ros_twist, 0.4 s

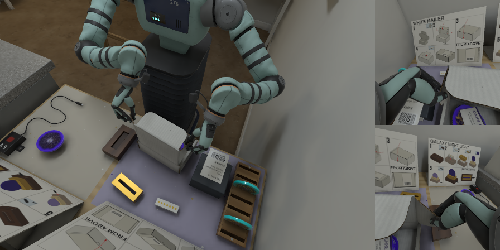R 502 52 161, 20 48 -85, 77 -62 -17, 0, tips 11 33 104, 17 43 105, 4 45 104. L 518 272 163, 13 -50 -86, -85 -50 16, 0, tips 16 -30 104, 16 -46 106, 3 -39 103. Base. Camera 792 313 704, -54 -11 -84, -36 93 10

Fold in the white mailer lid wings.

right_twist: {linear: {x: -0.007, y: 0.029, z: -0.002}, angular: {x: 0.00, y: 0.00, z: -0.05}}
right_gripper: {position: 0.000}
right_thumb: {thumb_x: 0.000, thumb_y: 0.000, thumb_z: 0.000}
right_index: {index_x: 0.000, index_y: 0.000, index_z: 0.000}
right_middle: {middle_x: 0.000, middle_y: 0.000, middle_z: 0.000}
left_twist: {linear: {x: -0.010, y: -0.026, z: -0.001}, angular: {x: -0.02, y: 0.00, z: 0.05}}
left_gripper: {position: 0.000}
left_thumb: {thumb_x: -0.005, thumb_y: 0.002, thumb_z: -0.002}
left_index: {index_x: 0.000, index_y: 0.000, index_z: 0.000}
left_middle: {middle_x: 0.001, middle_y: -0.002, middle_z: 0.001}
cmd_vel: {linear: {x: 0.000, y: 0.000}, angular: {z: 0.000}}
